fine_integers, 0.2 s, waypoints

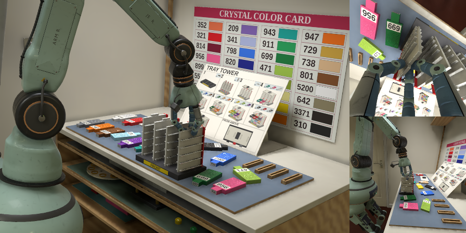R 396 -111 151, 24 0 -97, 2 100 0, 7, tips 0 -14 145, 8 7 144, -6 7 145. Base. Camera -467 -1009 527, 64 72 -26, 76 -65 5
39611,-11139,15084,299,28946,23,668,0,-1389,14549,848,684,14423,-599,704,14546,0,0,0

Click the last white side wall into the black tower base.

39612,-11139,15284,298,28939,20,3924,0,-3389,14649,2448,1484,14623,-2699,1604,14646,2,-1,0
